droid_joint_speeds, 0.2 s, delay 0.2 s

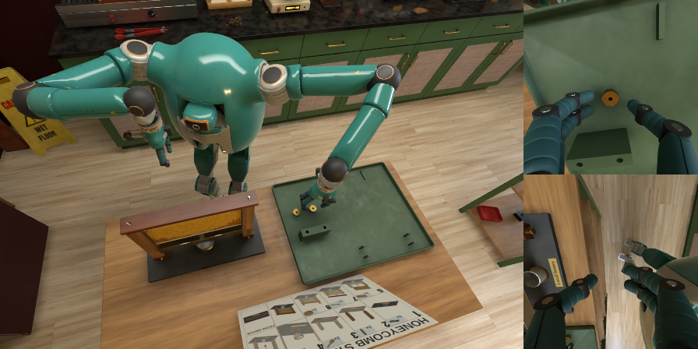R joints 99 50 -59 126 106 -97 -107, 307 -68 1056, -1 1 -100, -90 -44 1, 37, tips 0 -28 145, 12 27 147, -12 26 147. L joints 84 112 -96 123 -85 62 130, 302 454 908, 1 -1 -100, -23 97 -1, 46, tips 0 32 145, 12 -31 147, -12 -31 147. Torso joints 476. Base. Camera 732 289 1742, -53 -5 -85, -18 98 6

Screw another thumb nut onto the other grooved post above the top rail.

[0.00, 0.00, 0.00, 0.00, 0.00, 0.00, 0.00, 0.70, 0.000, 0.000, 0.000, 0.000, 0.000, 0.000, 0.000, 0.000, 0.000, -0.08, -0.06, -0.04, -0.02, -0.07, -0.11, 0.04, 0.81, 0.000, -0.028, -0.007, 0.000, 0.031, -0.008, 0.000, 0.025, -0.005, 0.000, 0.000, 0.000, 0.00]
